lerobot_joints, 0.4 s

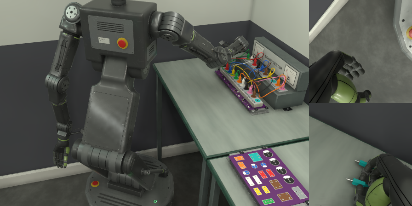R joints 39 32 -11 47 70 -75 -49, 552 -351 795, -16 23 -96, 82 57 0, 0, tips 18 35 105, 19 57 107, 6 44 65, -9 41 58, -21 40 53. L joints -33 11 -1 43 10 -29 37, -161 304 439, -69 -32 -65, -40 -58 71, 36, tips 15 -21 124, 21 -72 126, 4 -73 125, -12 -73 122, -27 -75 109. Torso joints 447. Base. Camera -1161 -594 1668, 78 29 -55, 35 -94 -1
{"right_j1.pos": 39.3, "right_j2.pos": 32.2, "right_j3.pos": -11.0, "right_j4.pos": 47.1, "right_j5.pos": 70.2, "right_j6.pos": -74.9, "right_j7.pos": -49.4, "right_grip.pos": 0, "right_thumb_x.pos": 18.2, "right_thumb_y.pos": 34.9, "right_thumb_z.pos": 105.3, "right_index_x.pos": 19.5, "right_index_y.pos": 57.0, "right_index_z.pos": 106.8, "right_middle_x.pos": 6.3, "right_middle_y.pos": 43.6, "right_middle_z.pos": 65.2, "right_ring_x.pos": -9.4, "right_ring_y.pos": 40.8, "right_ring_z.pos": 57.7, "right_little_x.pos": -21.0, "right_little_y.pos": 39.8, "right_little_z.pos": 52.5, "left_j1.pos": -32.9, "left_j2.pos": 10.8, "left_j3.pos": -1.4, "left_j4.pos": 43.2, "left_j5.pos": 9.5, "left_j6.pos": -28.6, "left_j7.pos": 37.2, "left_grip.pos": 38, "left_thumb_x.pos": 15.3, "left_thumb_y.pos": -21.3, "left_thumb_z.pos": 124.5, "left_index_x.pos": 21.0, "left_index_y.pos": -72.3, "left_index_z.pos": 125.6, "left_middle_x.pos": 4.1, "left_middle_y.pos": -72.5, "left_middle_z.pos": 125.2, "left_ring_x.pos": -12.4, "left_ring_y.pos": -73.0, "left_ring_z.pos": 121.7, "left_little_x.pos": -27.2, "left_little_y.pos": -75.4, "left_little_z.pos": 109.2, "t1.pos": 447.4, "forward.pos": 0.0, "left.pos": 0.0, "turn_left.pos": 0.0}

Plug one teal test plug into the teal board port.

{"right_j1.pos": 34.5, "right_j2.pos": 35.0, "right_j3.pos": -11.3, "right_j4.pos": 62.5, "right_j5.pos": 66.9, "right_j6.pos": -75.7, "right_j7.pos": -37.4, "right_grip.pos": 0, "right_thumb_x.pos": 18.1, "right_thumb_y.pos": 37.8, "right_thumb_z.pos": 104.6, "right_index_x.pos": 19.4, "right_index_y.pos": 52.7, "right_index_z.pos": 105.5, "right_middle_x.pos": 6.3, "right_middle_y.pos": 44.6, "right_middle_z.pos": 63.2, "right_ring_x.pos": -10.4, "right_ring_y.pos": 41.8, "right_ring_z.pos": 56.7, "right_little_x.pos": -21.1, "right_little_y.pos": 40.8, "right_little_z.pos": 51.2, "left_j1.pos": -32.9, "left_j2.pos": 10.8, "left_j3.pos": -1.4, "left_j4.pos": 43.2, "left_j5.pos": 9.5, "left_j6.pos": -28.6, "left_j7.pos": 37.2, "left_grip.pos": 38, "left_thumb_x.pos": 15.4, "left_thumb_y.pos": -21.1, "left_thumb_z.pos": 124.5, "left_index_x.pos": 21.0, "left_index_y.pos": -72.4, "left_index_z.pos": 125.7, "left_middle_x.pos": 4.1, "left_middle_y.pos": -73.2, "left_middle_z.pos": 125.2, "left_ring_x.pos": -12.5, "left_ring_y.pos": -72.9, "left_ring_z.pos": 121.7, "left_little_x.pos": -27.2, "left_little_y.pos": -76.0, "left_little_z.pos": 109.5, "t1.pos": 447.4, "forward.pos": 0.0, "left.pos": 0.0, "turn_left.pos": 0.0}
